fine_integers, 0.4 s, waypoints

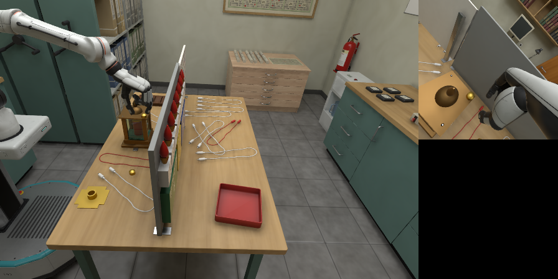R 737 -34 231, 0 -9 -100, 98 22 -2, 23, tips 21 35 177, 21 99 178, 9 61 105, -14 57 94, -30 56 85. Base. Camera 993 -990 753, 5 82 -57, 100 -2 6
73744,-3420,23112,19245,24067,-1100,2336,2131,3524,17671,2120,9867,17807,935,6112,10461,-1381,5700,9354,-3048,5584,8475,0,0,0

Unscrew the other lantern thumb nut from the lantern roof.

74361,1314,21782,21963,21778,-1321,2321,2153,3567,17684,2094,9824,17802,911,6076,10424,-1387,5701,9370,-3023,5586,8479,7,12,-2
